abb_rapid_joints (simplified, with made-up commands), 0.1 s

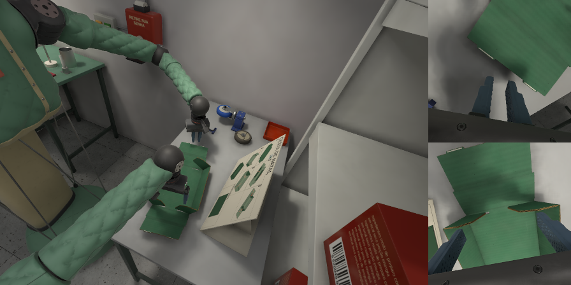R joints 56 33 -70 108 -117 99 -23, 696 -55 101, 0 0 -100, -100 -3 0, 105. L joints 47 56 -63 111 65 -89 -14, 684 320 57, 0 0 -100, -89 -46 0, 20. Torso joints 757. Base. Camera 854 -424 774, -7 72 -69, 96 23 14
T_ROB_R: MoveAbsJ [56.3,32.7,-69.5,108.3,-117.1,98.7,-23.5], v10, fine, tool0;
T_ROB_R: g_MoveTo 105.1;
T_ROB_L: MoveAbsJ [47.4,56.2,-62.8,110.8,65.1,-88.9,-13.5], v10, fine, tool0;
T_ROB_L: g_MoveTo 19.6;
Set_torso [756.6];
Set_base [0.0,0.0,0.0];

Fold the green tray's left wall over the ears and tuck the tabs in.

T_ROB_R: MoveAbsJ [56.3,32.7,-69.6,108.1,-117.2,98.6,-23.6], v10, fine, tool0;
T_ROB_L: MoveAbsJ [47.3,56.2,-62.4,110.4,65.7,-88.6,-13.1], v20, fine, tool0;
